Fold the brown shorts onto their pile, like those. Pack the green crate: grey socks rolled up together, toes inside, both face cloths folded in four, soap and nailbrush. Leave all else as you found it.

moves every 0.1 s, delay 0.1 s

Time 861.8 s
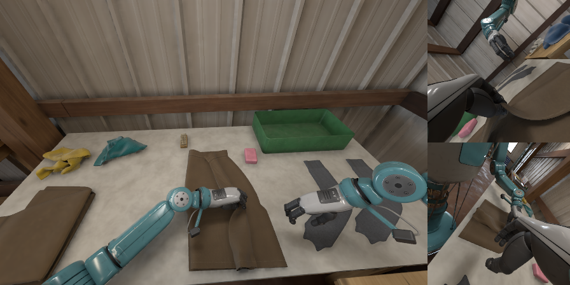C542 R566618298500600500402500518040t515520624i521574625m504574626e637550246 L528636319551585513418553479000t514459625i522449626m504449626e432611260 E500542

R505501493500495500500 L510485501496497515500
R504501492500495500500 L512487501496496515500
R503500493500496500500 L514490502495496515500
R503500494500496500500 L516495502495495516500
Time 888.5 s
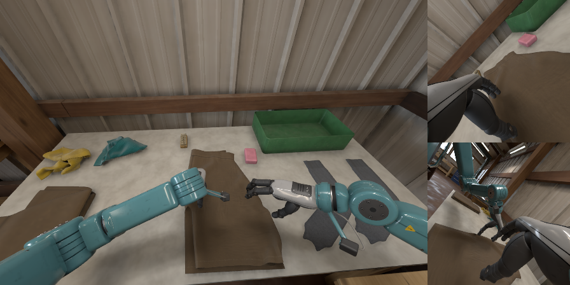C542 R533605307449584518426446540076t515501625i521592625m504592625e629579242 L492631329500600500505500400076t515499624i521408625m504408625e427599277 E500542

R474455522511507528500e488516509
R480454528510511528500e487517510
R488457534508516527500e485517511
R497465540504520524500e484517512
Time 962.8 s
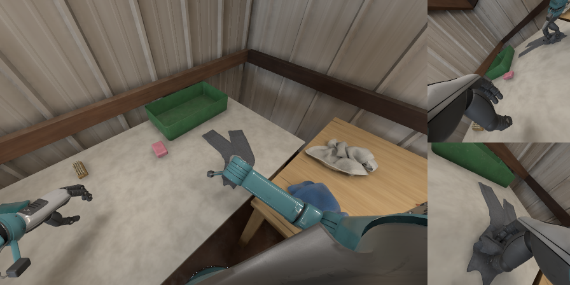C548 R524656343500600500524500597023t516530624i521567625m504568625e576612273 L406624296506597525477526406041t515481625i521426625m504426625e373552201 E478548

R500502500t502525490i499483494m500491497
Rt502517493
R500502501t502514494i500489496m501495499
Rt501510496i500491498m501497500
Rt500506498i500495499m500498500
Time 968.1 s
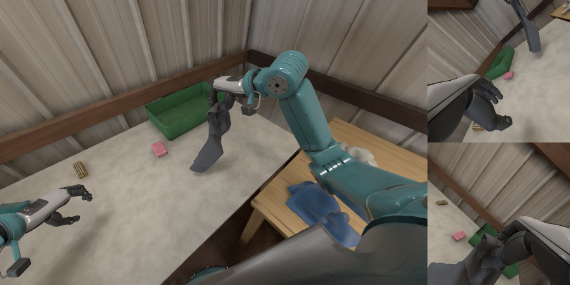C548 R505576352475595519429468563001t515541623i522557625m504558625e579590306 L406624296506597525477526406041t515481625i521426625m504426625e373552201 E478548

R491486493503483503500i497477489
R492487494503485502500
R493489495502487501500
R494493497501491501500
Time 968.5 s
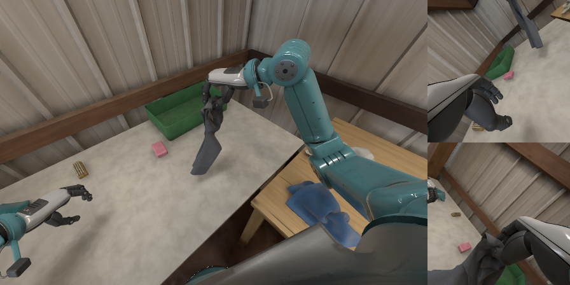C548 R502571349468593517418464544001t516542623i522557625m504558625e579588309 L406624296506597525477526406041t515481625i521426625m504426625e373552201 E478548

R496496498501494501500
hold
R500499499
hold
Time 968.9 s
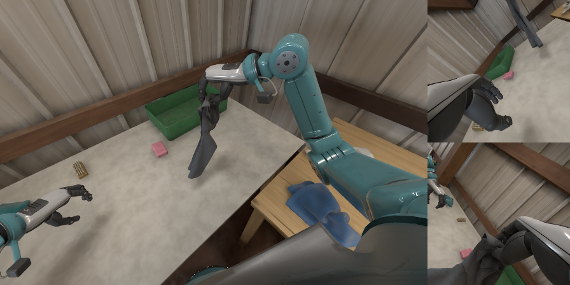C548 R500569348465593515415462538001t516542623i522558625m504557625e578587309 L406624296506597525477526406041t515481625i521426625m504426625e373552201 E478548

hold
hold
hold
B500500503
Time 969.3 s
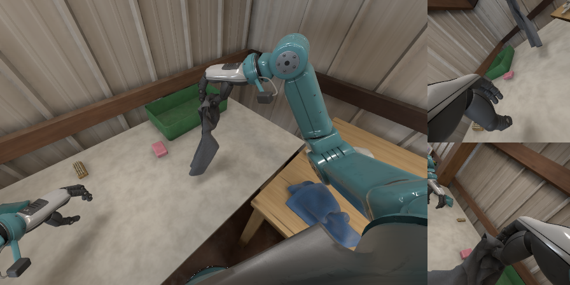C548 R500569348466593515415462538001t516542623i522558625m504557625e578587309 L406624296506597525477526406041t515481625i521426625m504426625e373552201 E478548

B500500513
B501500528
B501500544
B501499556
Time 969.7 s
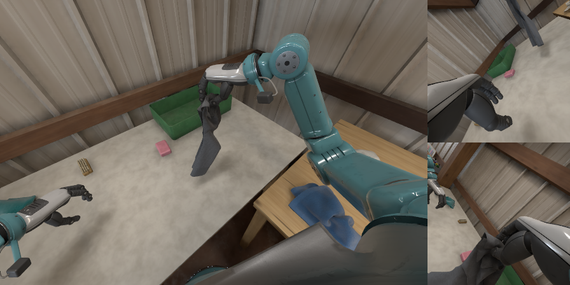C548 R500569348465593515415462538001t516542623i522558625m504557625e576587311 L406624296506597525477526406041t515481625i521426625m504426625e373552198 E478548

B501499564
B501499568
B502499566
B502499560
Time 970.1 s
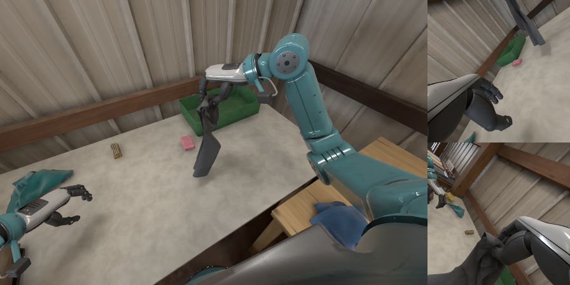C548 R500569348466593515415462538001t516541623i522558625m504557625e576587311 L406624296506597525477526406041t515481625i521426625m504426625e374552198 E478548

B501500549
B500500535
B500500519
hold
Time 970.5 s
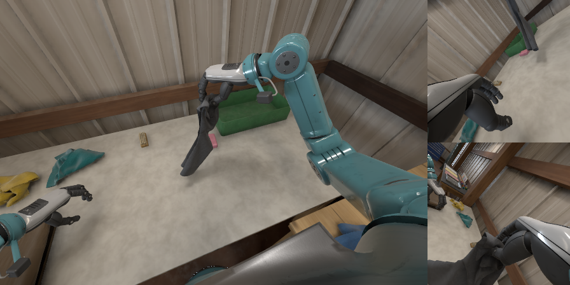C548 R500569348466593515415463538001t517541623i522558626m504557625e578587310 L406624296506597525477526406041t515481625i521426625m504426625e373552200 E478548

hold
hold
hold
hold
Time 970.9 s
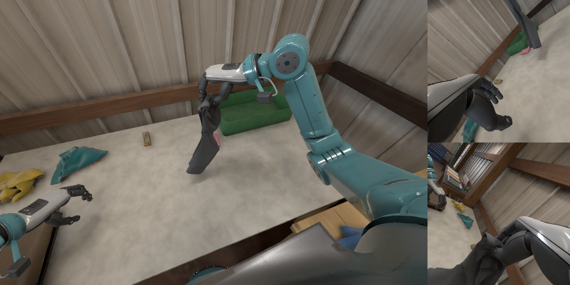C548 R500569348466593515415462538001t517541623i522558626m504557625e578587309 L406624296506597525477526406041t515481625i521426625m504426625e373552201 E478548

hold
hold
hold
E505500
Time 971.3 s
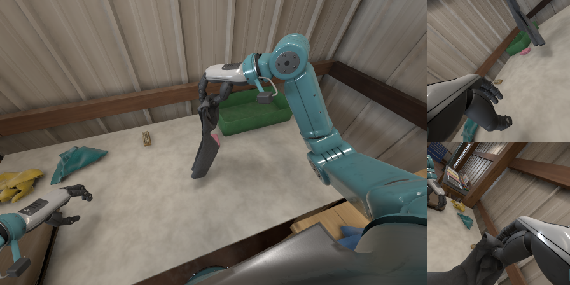C548 R500569348466593515415462538001t517541623i522558626m504557625e578587309 L406624296506597525477526406041t515481625i521426625m504426625e373552201 E478548

E523500
E546500
E557500
E547500
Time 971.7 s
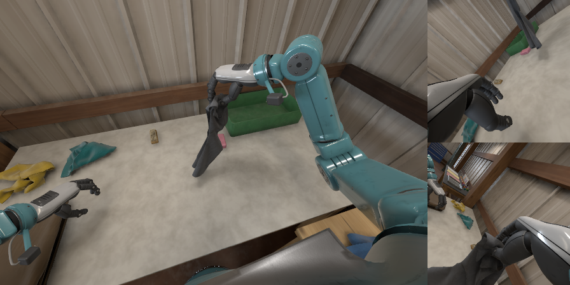C548 R514569348467593519420462547001t517541623i522558626m504557625e587587300 L414624306509597524467526409041t515481625i521426625m504426625e371552216 E485548

hold
hold
hold
hold
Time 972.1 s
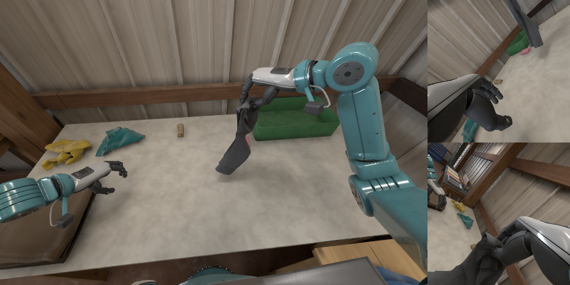C548 R529569345470593523427462557001t517541623i522558626m504557625e595587289 L425624317512597523455526414041t515481625i521426625m504426625e370552233 E492548

hold
hold
hold
hold
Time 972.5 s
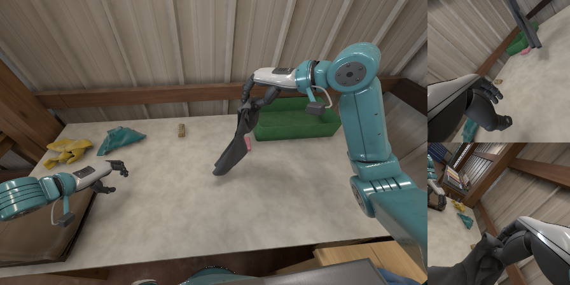C548 R529569345470593523427462557001t517541623i522558626m504557625e595587289 L425624317512597523455526414041t515481625i521426625m504426625e370552233 E492548

hold
hold
hold
hold
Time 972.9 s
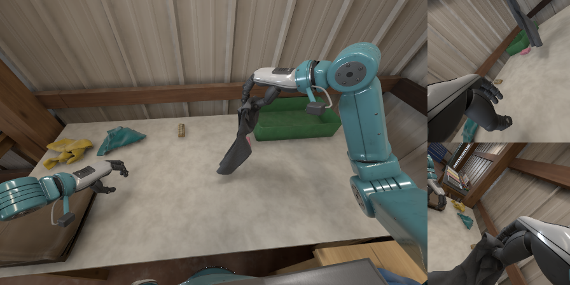C548 R529569345470593523427462557001t517541623i522558626m504557625e595587289 L425624317512597523455526414041t515481625i521426625m504426625e370552233 E492548

hold
hold
hold
hold
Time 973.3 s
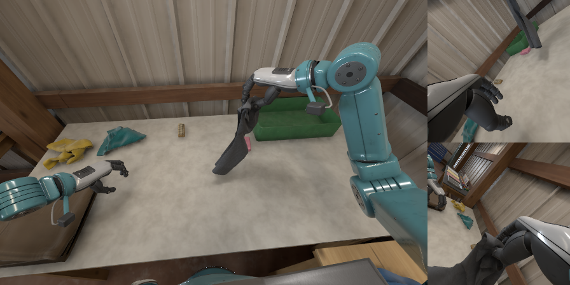C548 R529569345470593523427462557001t517541623i522558626m504557625e595587289 L425624317512597523455526414041t515481625i521426625m504426625e370552233 E492548

hold
hold
hold
hold
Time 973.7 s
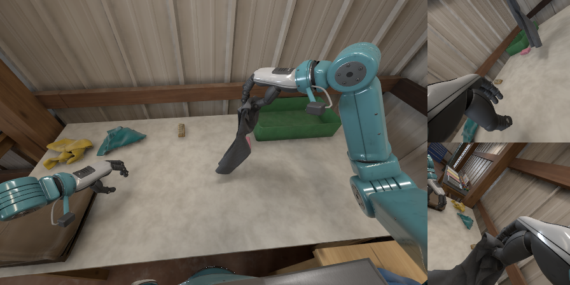C548 R529569345470593523427462557001t517541623i522558626m504557625e595587289 L425624317512597523455526414041t515481625i521426625m504426625e370552233 E492548

hold
hold
hold
hold
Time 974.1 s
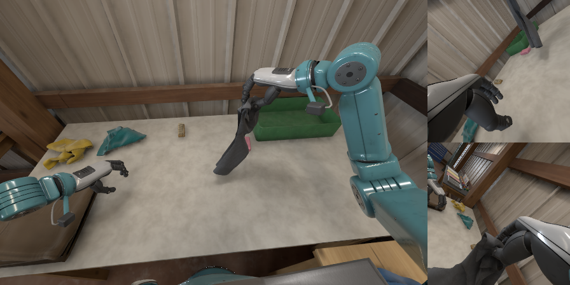C548 R529569345470593523427462557001t517541623i522558626m504557625e595587289 L425624317512597523455526414041t515481625i521426625m504426625e370552233 E492548

hold
hold
hold
hold
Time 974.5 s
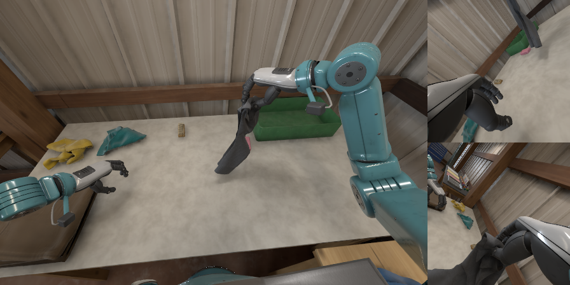C548 R529569345470593523427462557001t517541623i522558626m504557625e595587289 L425624317512597523455526414041t515481625i521426625m504426625e370552233 E492548

hold
hold
hold
hold
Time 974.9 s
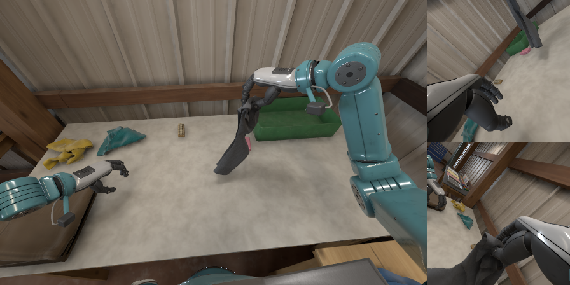C548 R529569345470593523427462557001t517541623i522558626m504557625e595587289 L425624317512597523455526414041t515481625i521426625m504426625e370552233 E492548

hold
hold
hold
hold
